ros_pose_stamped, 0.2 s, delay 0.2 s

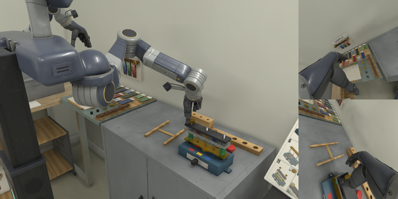R 492 -241 1057, -1 0 -100, 76 65 -1, 49, tips 17 12 125, 24 76 125, 7 76 125, -10 40 66, -21 39 60. L 322 330 1303, 0 -1 -100, -97 -26 0, 96, tips 15 12 123, 21 -106 124, 4 -106 125, -13 -107 122, -28 -104 102. Base. Camera -253 -840 1555, 60 69 -40, 75 -67 -2
right_pose: {position: {x: 0.4924, y: -0.2409, z: 1.0573}, orientation: {x: -0.416, y: -0.910, z: 0.003, w: 0.002}}
right_gripper: {position: 0.0488}
right_thumb: {thumb_x: 0.0166, thumb_y: 0.0117, thumb_z: 0.1247}
right_index: {index_x: 0.0235, index_y: 0.0755, index_z: 0.1254}
right_middle: {middle_x: 0.0066, middle_y: 0.0756, middle_z: 0.1252}
right_ring: {ring_x: -0.0096, ring_y: 0.0400, ring_z: 0.0660}
right_little: {little_x: -0.0211, little_y: 0.0387, little_z: 0.0596}
left_pose: {position: {x: 0.3215, y: 0.3303, z: 1.3031}, orientation: {x: 0.794, y: -0.607, z: 0.001, w: 0.003}}
left_gripper: {position: 0.0960}
left_thumb: {thumb_x: 0.0150, thumb_y: 0.0120, thumb_z: 0.1231}
left_index: {index_x: 0.0211, index_y: -0.1057, index_z: 0.1242}
left_middle: {middle_x: 0.0040, middle_y: -0.1062, middle_z: 0.1253}
left_ring: {ring_x: -0.0125, ring_y: -0.1069, ring_z: 0.1215}
left_little: {little_x: -0.0281, little_y: -0.1044, little_z: 0.1022}
base: {forward: 0.0000, left: 0.0000, turn_left: 0.000}

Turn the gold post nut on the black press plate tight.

right_pose: {position: {x: 0.5136, y: -0.2372, z: 1.0572}, orientation: {x: -0.415, y: -0.910, z: 0.001, w: 0.000}}
right_gripper: {position: 0.0364}
right_thumb: {thumb_x: 0.0148, thumb_y: 0.0246, thumb_z: 0.1236}
right_index: {index_x: 0.0235, index_y: 0.0758, index_z: 0.1256}
right_middle: {middle_x: 0.0067, middle_y: 0.0757, middle_z: 0.1252}
right_ring: {ring_x: -0.0096, ring_y: 0.0400, ring_z: 0.0654}
right_little: {little_x: -0.0209, little_y: 0.0386, little_z: 0.0596}
left_pose: {position: {x: 0.3229, y: 0.3312, z: 1.3024}, orientation: {x: 0.794, y: -0.608, z: 0.001, w: 0.003}}
base: {forward: 0.0001, left: 0.0000, turn_left: 0.001}
